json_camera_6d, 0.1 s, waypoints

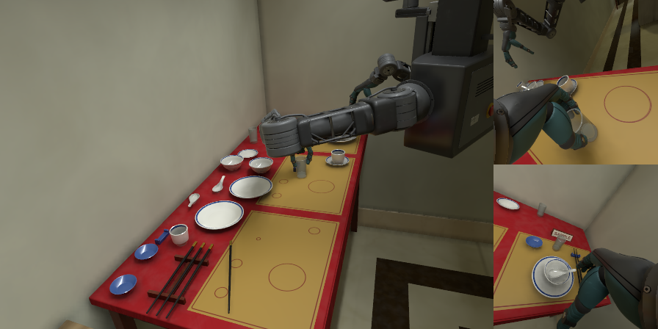R 540 -273 1564, 11 89 44, -61 -29 74, 96, tips 15 -12 123, 21 106 124, 4 106 125, -13 107 122. L 223 -9 1360, 11 90 43, -91 26 -32, 41, tips 15 -17 125, 24 -73 126, 6 -73 126, -10 -40 66. Base. Camera 1435, -11 -89 -44
{"right": {"position": [0.540, -0.273, 1.564], "rotation": [-0.785, 0.346, -0.514, -0.610, -0.287, 0.739], "gripper": 0.096, "thumb": [0.015, -0.012, 0.123], "index": [0.021, 0.106, 0.124], "middle": [0.004, 0.106, 0.125], "ring": [-0.013, 0.107, 0.122]}, "left": {"position": [0.223, -0.009, 1.360], "rotation": [0.394, 0.355, -0.847, -0.912, 0.261, -0.315], "gripper": 0.041, "thumb": [0.015, -0.017, 0.125], "index": [0.024, -0.073, 0.126], "middle": [0.006, -0.073, 0.126], "ring": [-0.010, -0.040, 0.066]}, "base": [0.000, 0.000, 0.000]}

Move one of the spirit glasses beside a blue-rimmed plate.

{"right": {"position": [0.540, -0.273, 1.564], "rotation": [-0.785, 0.346, -0.513, -0.609, -0.287, 0.739], "gripper": 0.096, "thumb": [0.015, -0.012, 0.123], "index": [0.021, 0.106, 0.124], "middle": [0.004, 0.106, 0.125], "ring": [-0.013, 0.107, 0.122]}, "left": {"position": [0.215, -0.050, 1.339], "rotation": [0.397, 0.356, -0.846, -0.912, 0.261, -0.318], "gripper": 0.025, "thumb": [0.016, -0.029, 0.123], "index": [0.023, -0.067, 0.124], "middle": [0.006, -0.067, 0.124], "ring": [-0.010, -0.040, 0.061]}, "base": [0.000, 0.000, 0.000]}
